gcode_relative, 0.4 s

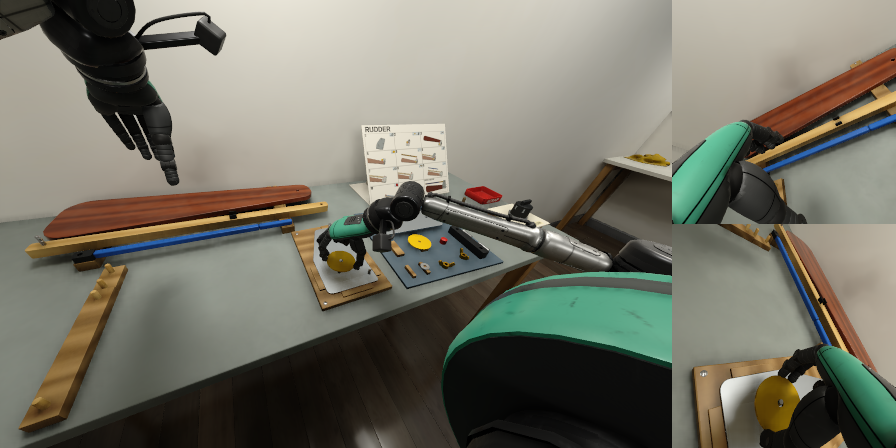R 427 -306 65, 6 -4 -100, 83 55 3, 64, tips 15 7 124, 24 84 125, 7 87 125, -9 41 65, -22 39 59. L 575 -38 292, 0 0 -100, -100 0 0, 96, tips 15 12 123, 21 -106 124, 4 -106 125, -13 -107 122, -28 -104 102. Base. Head -35 30. Camera 132 -52 447, 64 -50 -58, -57 -82 7

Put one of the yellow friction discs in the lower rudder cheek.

T1 G91 G1 X0.2 Y0.9 Z-1.0 A0.0 B-0.4 C0.0 S61.6
